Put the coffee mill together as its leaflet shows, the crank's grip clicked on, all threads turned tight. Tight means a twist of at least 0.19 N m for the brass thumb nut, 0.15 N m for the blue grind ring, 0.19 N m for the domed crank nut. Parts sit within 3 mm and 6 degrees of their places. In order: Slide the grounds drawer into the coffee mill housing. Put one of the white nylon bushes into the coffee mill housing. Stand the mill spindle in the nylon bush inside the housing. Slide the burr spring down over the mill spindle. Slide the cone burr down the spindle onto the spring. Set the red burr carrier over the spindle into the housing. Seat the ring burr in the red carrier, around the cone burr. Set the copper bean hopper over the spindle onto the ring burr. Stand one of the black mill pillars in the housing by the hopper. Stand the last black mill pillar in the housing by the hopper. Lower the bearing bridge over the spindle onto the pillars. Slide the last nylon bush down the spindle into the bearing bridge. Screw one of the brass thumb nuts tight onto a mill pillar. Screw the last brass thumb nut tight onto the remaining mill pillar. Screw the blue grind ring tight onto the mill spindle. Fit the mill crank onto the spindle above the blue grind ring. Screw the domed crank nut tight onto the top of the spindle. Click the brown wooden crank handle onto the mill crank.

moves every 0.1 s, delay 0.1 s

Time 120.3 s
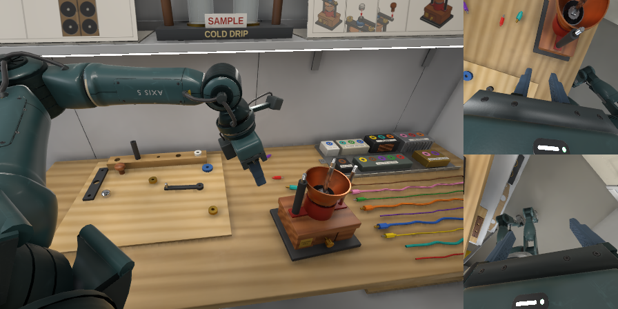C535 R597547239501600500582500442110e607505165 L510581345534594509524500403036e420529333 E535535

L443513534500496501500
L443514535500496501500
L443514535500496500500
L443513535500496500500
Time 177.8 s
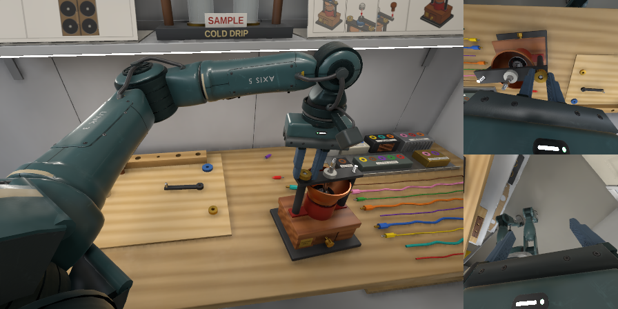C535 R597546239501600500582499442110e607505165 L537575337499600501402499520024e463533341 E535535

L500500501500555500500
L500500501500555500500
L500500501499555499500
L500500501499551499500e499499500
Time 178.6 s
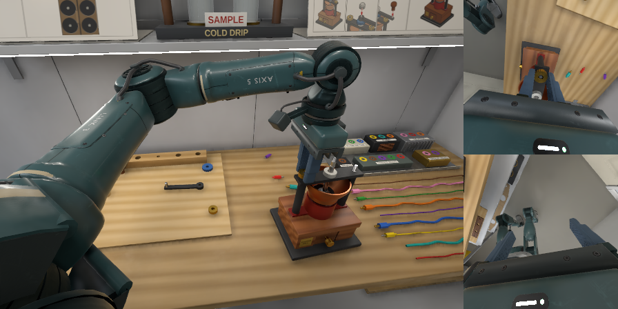C535 R597546239501600500582499442110e606505165 L537575337500600501484499599024e463534341 E535535

L500500501500475500510
L500500501501451500500
L500500500501441500500
L500500499500441500500
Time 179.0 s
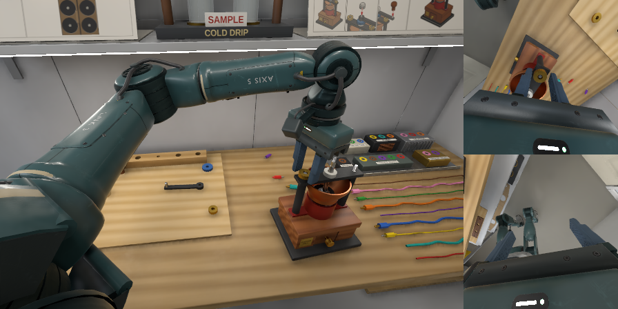C535 R597546239501600500582499442110e606505165 L537575337500600502443498582034e463534341 E535535

L500500500500440500500
L500500500500441501500
L500500500500440501500
L500500500501440500500e500493499
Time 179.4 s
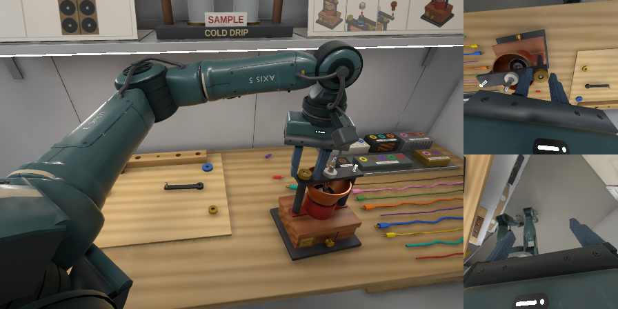C535 R597546239501600500582499442110e606505165 L537575337499600500400499507034e464533341 E535535

L500500499501441500500
L499500499500441500500
L499500500500441500500
L500500500500440501500
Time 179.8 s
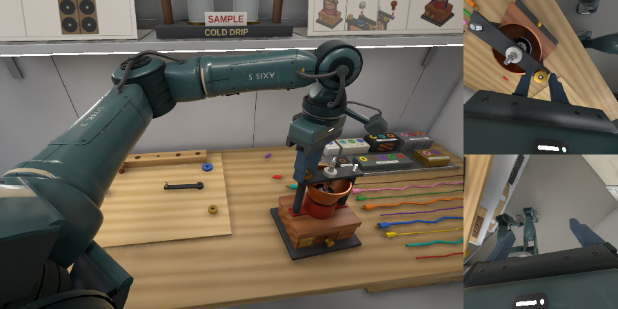C535 R597546239501600500582499442110e606505165 L536574337499600499439499421034e463530341 E535535

L501500500500440501500
L501500500501440500500
L500500500501440500500
L499500500501440501500e498492499
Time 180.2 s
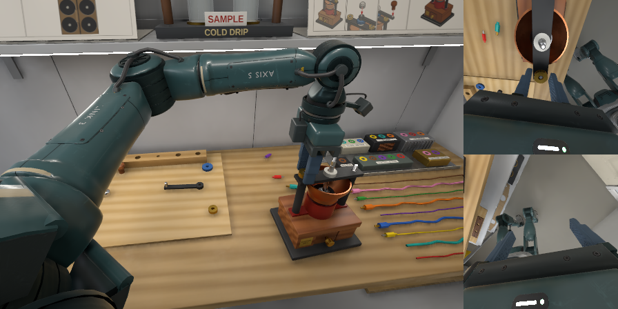C535 R597546239501600500582499442110e606505165 L537574337500600499524499403034e462529341 E535535

L500500500500441501500
L501500500500441500500
L500500500501441500500
L500500500501441501500
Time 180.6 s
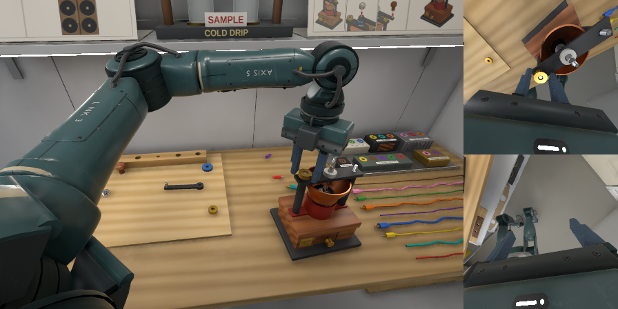C535 R597546239501600500582499442110e606505165 L537575337501600498584498446034e462528341 E535535

L500500500500440501500
L500500500500440500500
L500500500501440500500
L500500500501440501500e500490498
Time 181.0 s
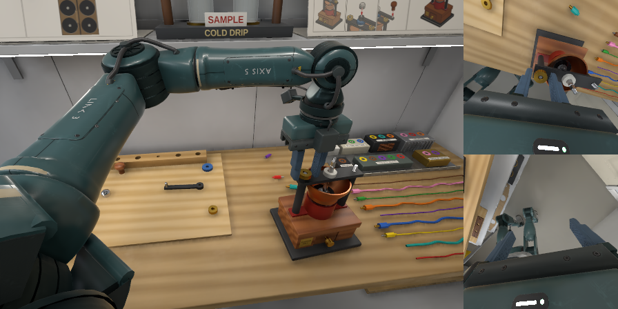C535 R597546239501600500582499442110e606505165 L537575337502600500595498531034e461526340 E535535

L500500500500441501500
L500500500500445500500
L500500500500465500500
L500500500500487500500
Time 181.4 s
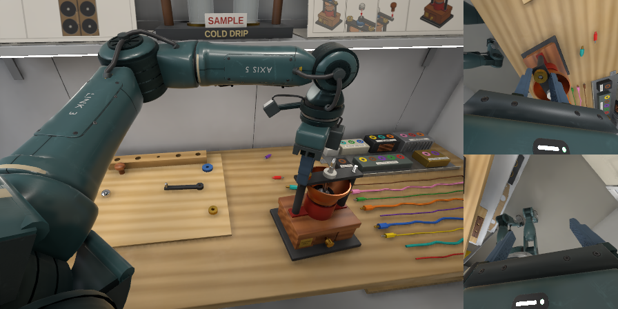C535 R597546239501600500582499442110e607505165 L537575337501600501543499590034e461523340 E535535

hold
L500500500500500500500
L500500500500504500466
L500500500500523500500
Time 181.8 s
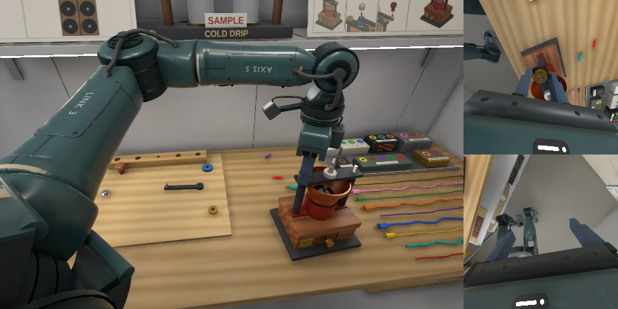C535 R597546239501600500582499442110e607505165 L537575337501600501538499592034e461522339 E535535

L500500500500543500500
L500500501500553500500
L500500501500555500500
L500500501499555499500
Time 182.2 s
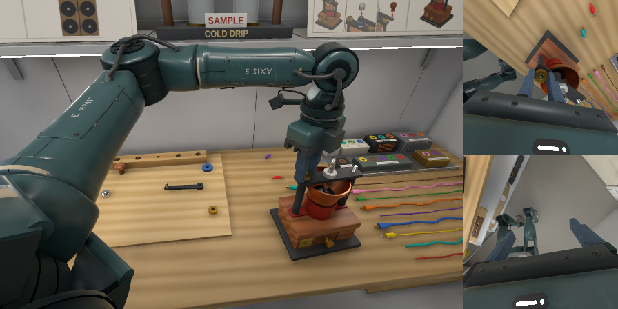C535 R597546239501600500582499442110e607505165 L537575337501600500585499552025e461525340 E535535

L500500501499555499500e500504501
L500500501500555500500
L500500501500555499500
L500500501500555499500
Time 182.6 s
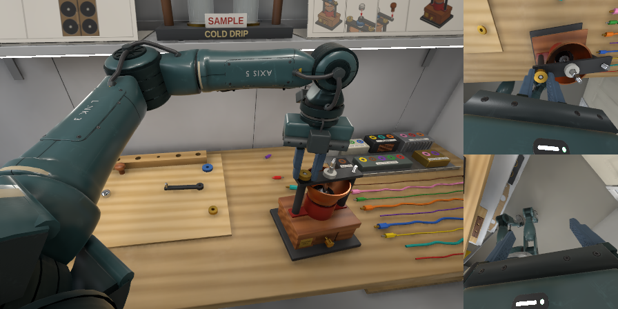C535 R597546239501600500582499442110e607505165 L537575337501600499596499473025e462527341 E535535

L500500501500555499500
L500500501500555499500
L500500500499556499500
L500500500499555499500e501501500
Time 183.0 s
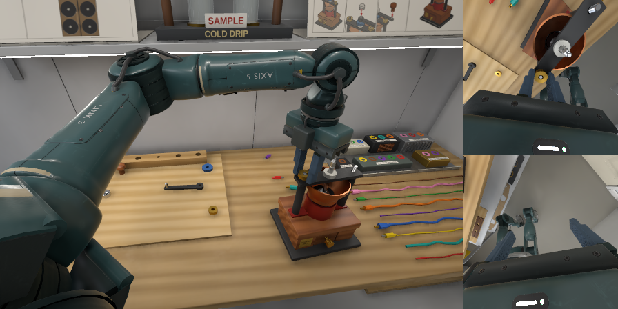C535 R597546239501600500582499442110e607505165 L537575337500600499546499411025e462529341 E535535

L500500500499555499500
L500500500499555499500
L500500500499555500500
L500500500499556500500
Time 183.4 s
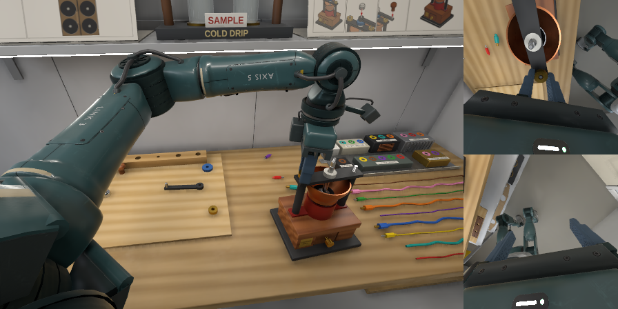C535 R597546239501600500582499442110e607505165 L537575337499600500468499405025e463530341 E535535

L500500500499556500500
L500500500499556500500
L500500500499555500500
L500500500499555500500
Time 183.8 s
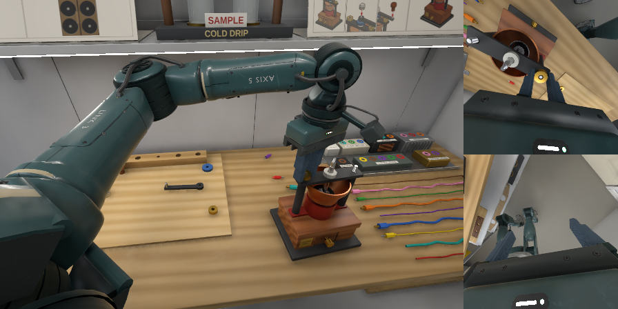C535 R597546239501600500582499442110e607505165 L537575337499600501409499459025e463532341 E535535

L500500500499556500500e500500500
L500500500499555501500
L500500500499555501500
L500500500499555500500
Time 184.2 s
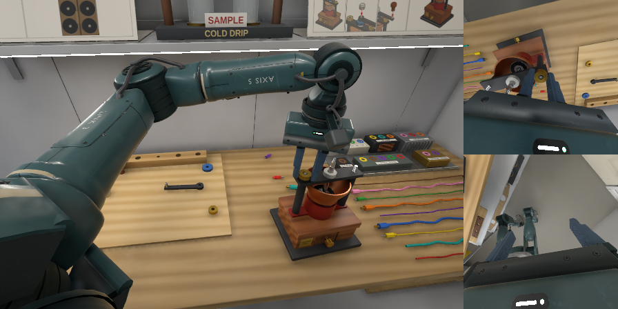C535 R597546239501600500582499442110e606505165 L537575337499600501408499539025e463533341 E535535

L500500500499555500500
L500500500500556500500
L500500500500552500500
L500500500500533500500
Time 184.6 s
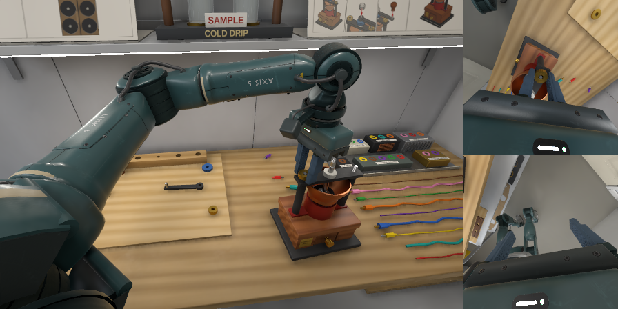C535 R597546239501600500582499442110e606505165 L537575337500600502465498594025e463535341 E535535

hold
L500500501500502500500
hold
hold
L500500501500475500510
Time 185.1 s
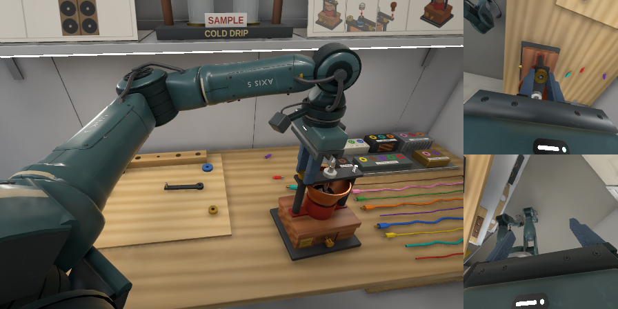C535 R597546239501600500582499442110e606505165 L537575337500600502484498599025e463535342 E535535

L499500501500451500509e498496500
L499500500500442500500
L500500499500440500500
L500500499500441500500
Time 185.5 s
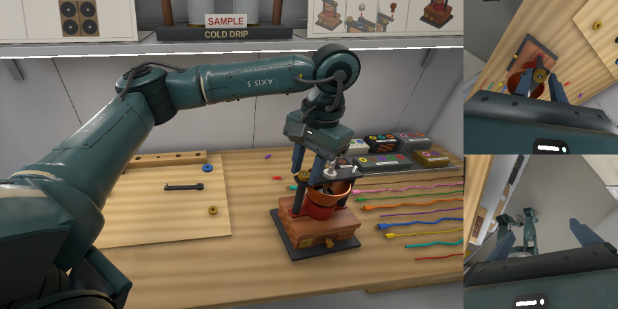C535 R597547239501600500582499442110e607505165 L537576337500600502433499574034e463535341 E535535

L500500500500440500500
L500500500500440501500e500494499
L500500500501441501500
L500499500501441501500
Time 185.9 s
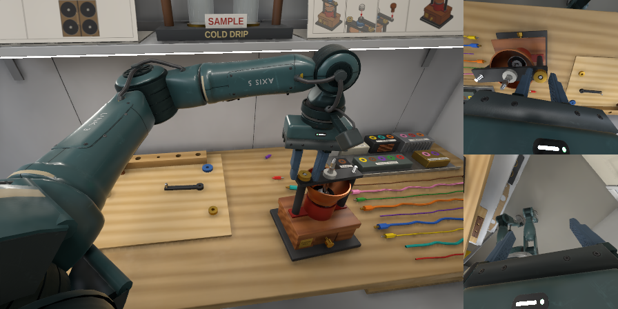C535 R597547239501600500582499442110e607505165 L537576337499600500400499495034e463533341 E535535

L500500499501440500500
L500500500501441500500
L500500500500440500500
L500500500500441500500
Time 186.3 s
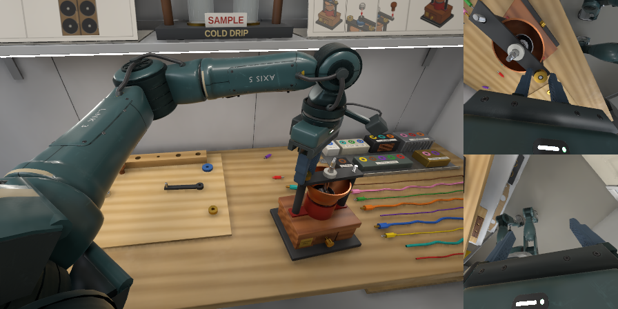C535 R597546239501600500582499442110e606505165 L537575337499600500440499420034e463531341 E535535

L500500500501441500500e499492499
L500500500501440500500
L500500500500440500500
L500500500500440500500
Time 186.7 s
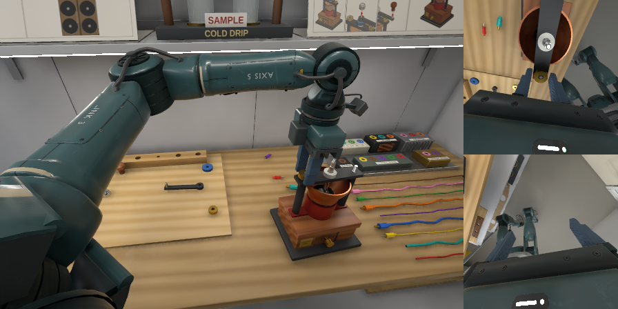C535 R597546239501600500582499442110e606505165 L537575337500600499523499403034e462529341 E535535

L500500500500441501500
L501500500500441501500
L501500500501440501500
L500500500501440500500
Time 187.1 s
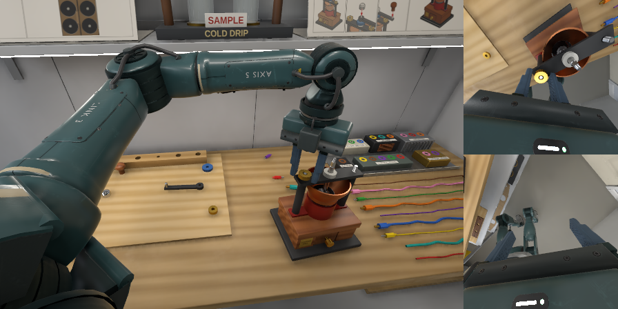C535 R597546239501600500582499442110e606505165 L537575337501600499589499455034e462528341 E535535

L500500500501441500500e498491498
L500500501500440500500
L500500500500440501500
L500500500500441501500
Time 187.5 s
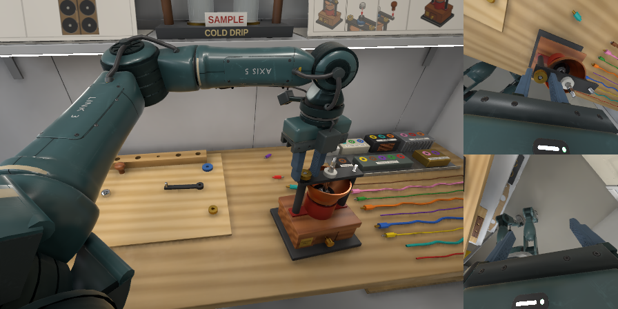C535 R597546239501600500582499442110e606505165 L537575337502600500591498541034e461525340 E535535

L500500500501445500500
L500500500500465500500
L500500500500487500500
hold
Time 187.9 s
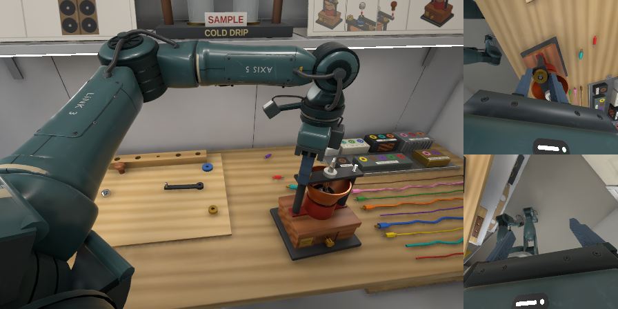C535 R597546239501600500582499442110e606505165 L537575337501600501540499592034e461523340 E535535

hold
L500500500500523500466
L500500500499546500500
L499500500499555500500
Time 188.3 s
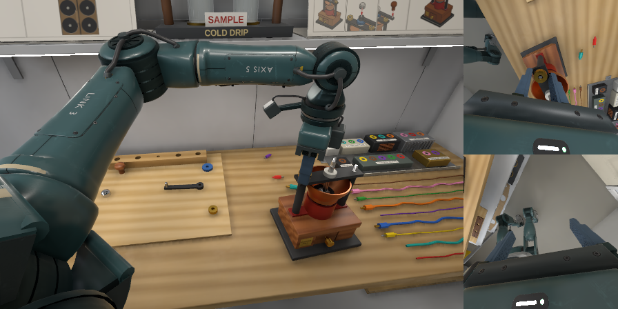C535 R597546239501600500582499442110e606505165 L537575337501600501550498587033e461523340 E535535

L500500501500554499500
L500500501500555499500e500503501
L500500501500555499500
L500500501500555499500
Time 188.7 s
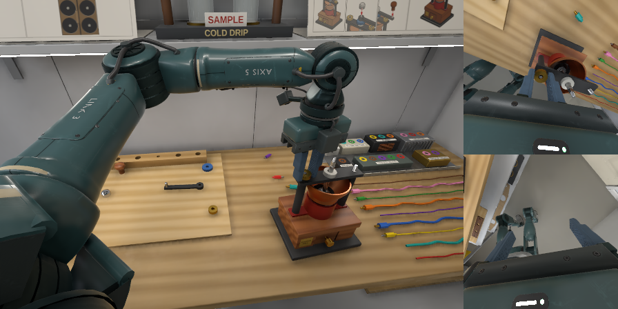C535 R597546239501600500582499442110e606505165 L537575337501600499597499523025e461526340 E535535

L500500501500555499500
L500500501499555499500
L500500501499556499500
L500500501499555499500
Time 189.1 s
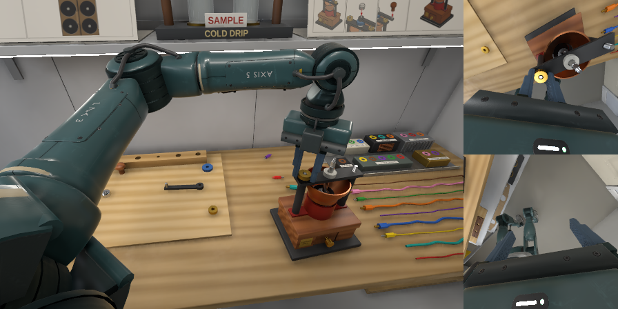C535 R597546239501600500582499442110e606505165 L537575337500600499578499437025e462529341 E535535

L500500500499556499500e502501500
L500500500499555499500
L500500500499555499500
L500500500499555499500
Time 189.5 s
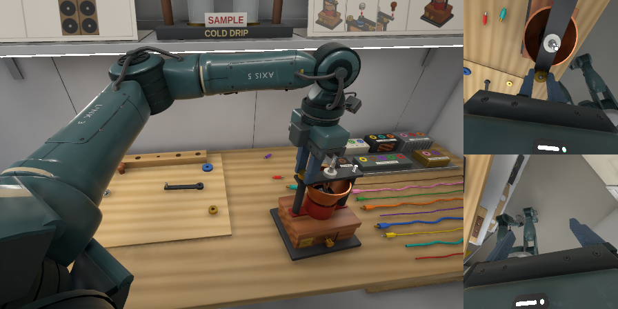C535 R597546239501600500582499442110e606505165 L537575337499600499507499400025e463530341 E535535

L500500500499555500500
L500500500499555500500
L500500500498555500500
L500500500498555500500
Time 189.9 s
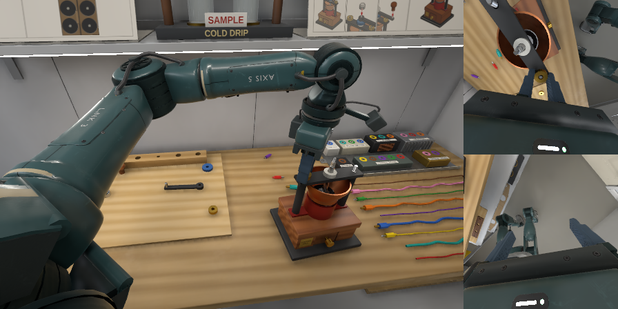C535 R597546239501600500582499442110e606505165 L537575337499600500440500420025e463531341 E535535

L500500500499555500500e501501500
L500500500499555500500
L500500500499555500500
L500500500500555500500
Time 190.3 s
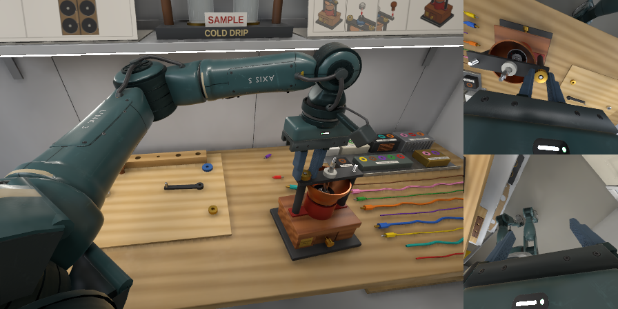C535 R597546239501600500582499442110e606505165 L537575337499600501401499490025e463533341 E535535

L500500500500556500500
L500500500499555500500
L500501500499555500500
L500501500499555500500e499499500
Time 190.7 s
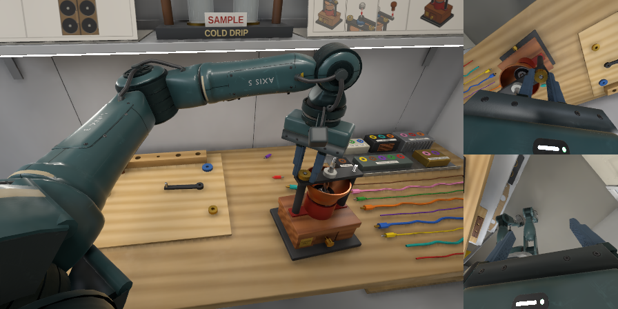C535 R597546239501600500582499442110e606505165 L537575337499600501424499565025e463534341 E535535

L500501500500552500500
L500500500500533499500
L500500501500512500500
L500500501500502500500
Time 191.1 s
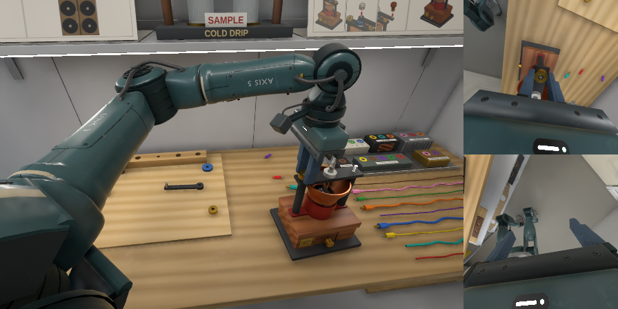C535 R597546239501600500582499442110e606505165 L537575337500600502483498598025e463534341 E535535

hold
L500500501500496500510
L499500501500476500509
L499500501500454500500
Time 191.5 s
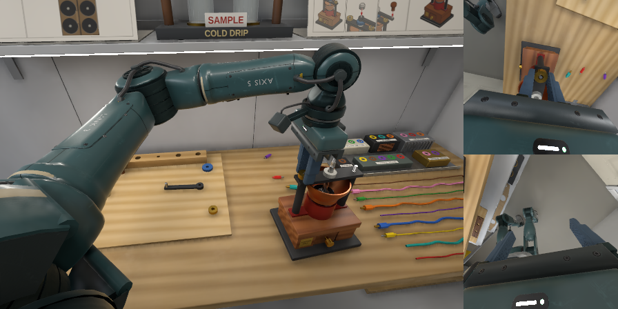C535 R597546239501600500582499442110e606505165 L537575337500600502483498598025e463534342 E535535

L500500500500443500500
L500500499500441500500
L500500499501442500500
L500500500501442501500
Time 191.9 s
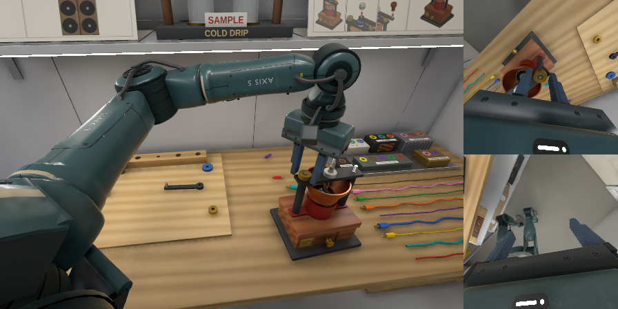C535 R597546239501600500582499442110e606505165 L537575337499600501420499559034e463534341 E535535

L500500500500441501500e502494499
L500500500500442500500
L500500500501441500500
L500500500501442500500
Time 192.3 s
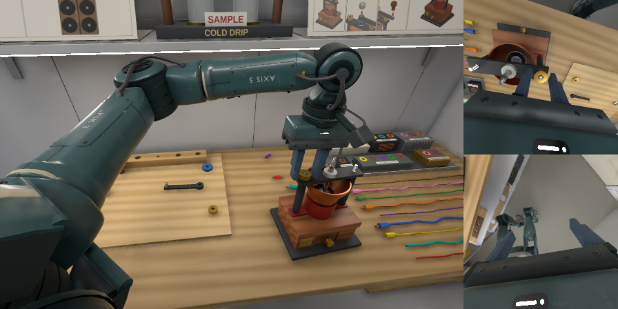C535 R597546239501600500582499442110e606505165 L537575337498600500403499477034e463532341 E535535

L500500500501441500500
L500500500500442500500
L500500499500441500500
L500500500500442500500
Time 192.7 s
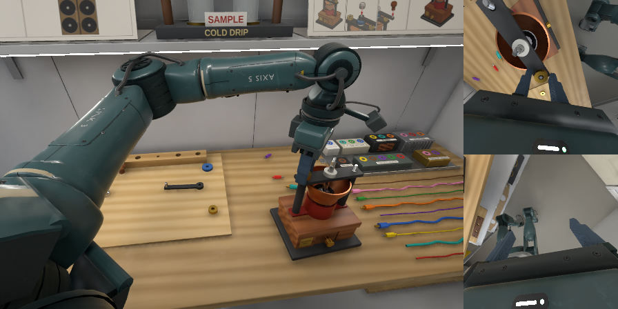C535 R597546239501600500582499442110e606505165 L537575337499600499454499411034e463531341 E535535

L500500500500442501500e498492499
L500500500500442501500
L501500500501441501500
L500500500501441501500
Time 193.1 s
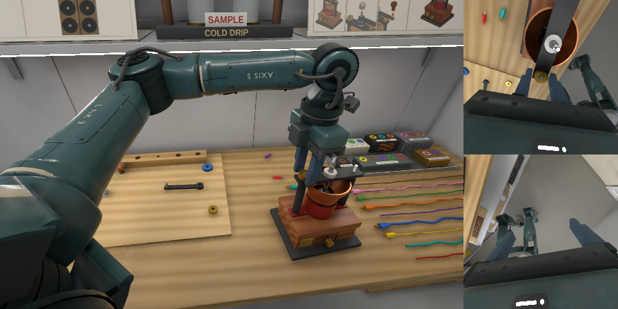C535 R597546239501600500582499442110e606505165 L537575337500600498538498408034e462529341 E535535

L500500500501442500500
L500500500501442500500
L500500500500442500500
L500500500500442500500
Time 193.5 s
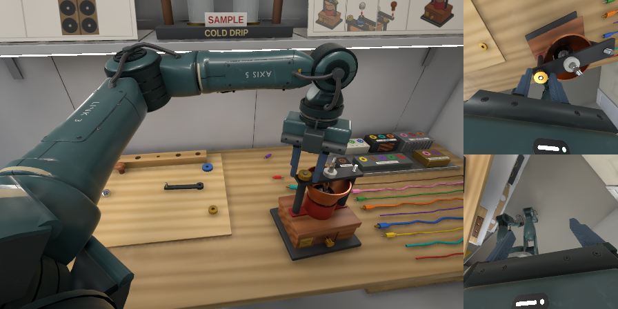C535 R597546239501600500582499442110e606505165 L537575337501600499595499470034e461527341 E535535

L500500500500442501500
L500500500501441501500e501491498
L501500500501442501500
L500500500500446500500
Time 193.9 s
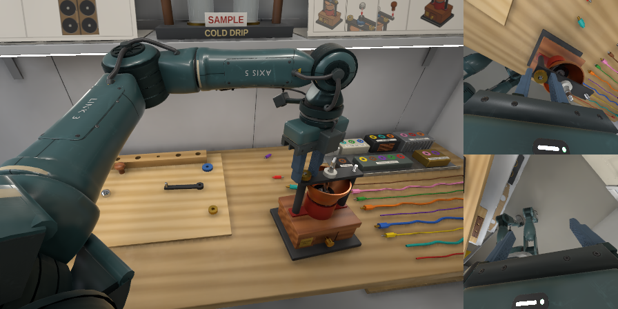C535 R597546239501600500582499442110e606505165 L537575337501600500585499553034e461525340 E535535

L500500500500466500500
L500500500500487500500
L500500500
hold
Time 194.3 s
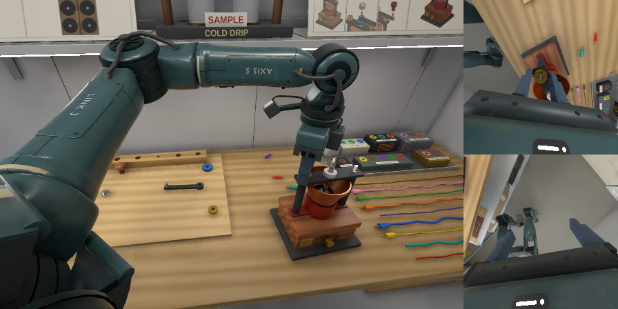C535 R597546239501600500582499442110e606505165 L537575337501600501547499588034e461523340 E535535

L500500500500504500466
L500500500500523500500
L500500500500544500500
L500500500500553500500
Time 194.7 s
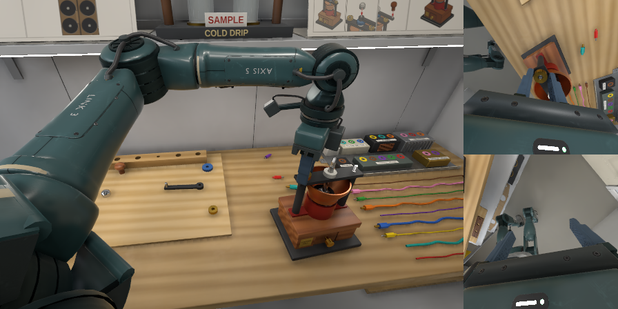C535 R597546239501600500582499442110e606505165 L537575337501600501559499581026e461524340 E535535

L500500501499555499500
L500500501499555499500
L500500501500555499500e500503501
L500500501500556499500
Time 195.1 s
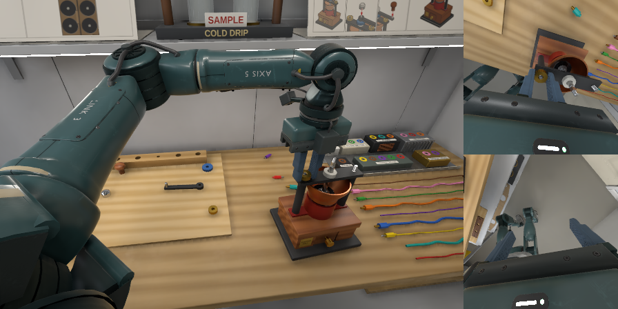C535 R597546239501600500582499442110e606505165 L537575337501600499599499514024e461527341 E535535

L500500501500556499500
L500500500500556499500
L500500500499555499500
L500500500499555499500
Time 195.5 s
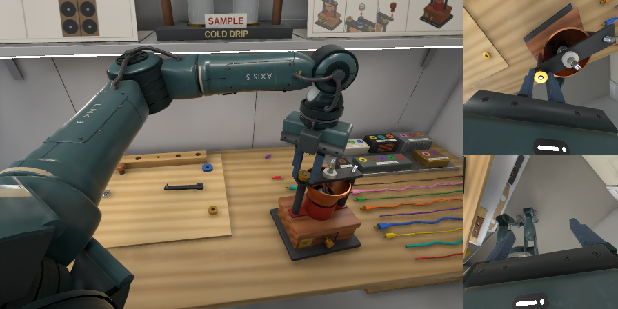C535 R597547239501600500582499442110e607505165 L537576337500600499578499437024e462529341 E535535

L500500500499555499500
L500500500499556499500e501501500
L500500500499556499500
L500500500499556499500
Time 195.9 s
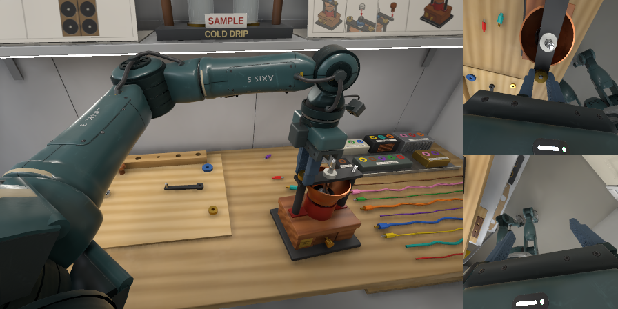C535 R597546239501600500582499442110e607505165 L537576337499600499507500400024e463530341 E535535

L500500500498556500500
L500500500498555500500
L500500500499553500500
L500500500499544500500
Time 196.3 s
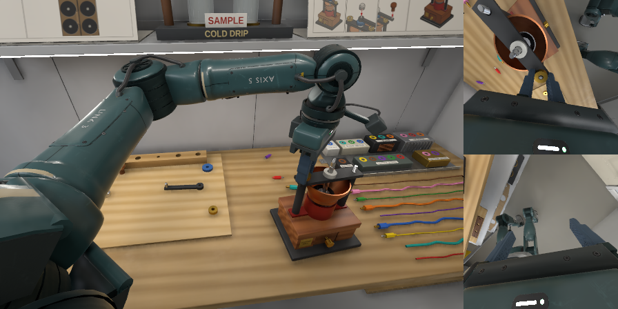C535 R597546239501600500582499442110e607505165 L537576337499600500432499427024e463532341 E535535

L500500500499535500500
L500500500499531500500
L500500500500528500500
L500500500500521500500
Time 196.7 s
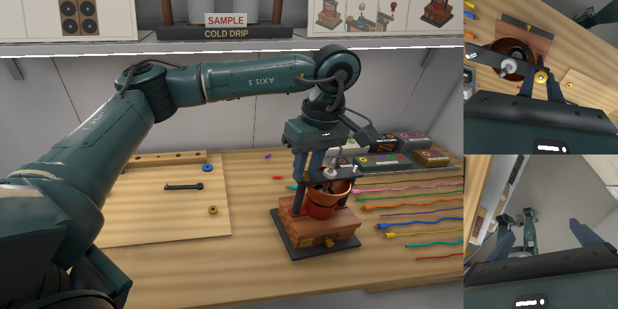C535 R597546239501600500582499442110e607505165 L537576337499600500403499474024e463533341 E535535

L500500500500515500500
L500500500500511500500
L500500500500510500500
L500500500500510501500
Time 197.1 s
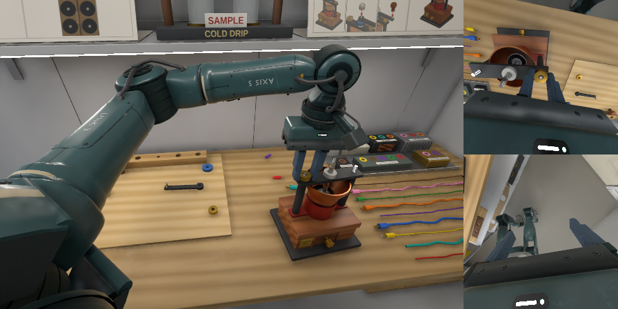C535 R597546239501600500582499442110e607505165 L537576337499600501400499498025e463534341 E535535

L500500500500509501500
L500500500500506500500
hold
hold
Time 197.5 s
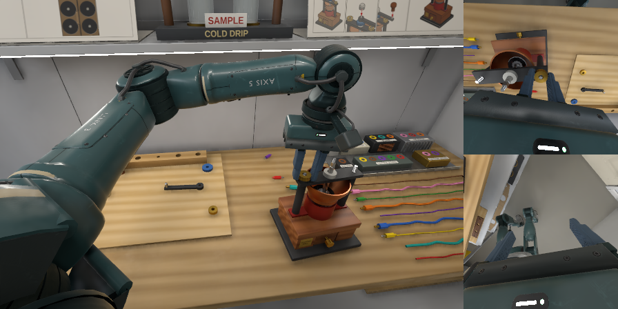C535 R597546239501600500582499442110e606505165 L537576337499600501400499510025e463534341 E535535

hold
hold
L500500500499511500500e498498500
L500500500499520500500
L500500500500515500500
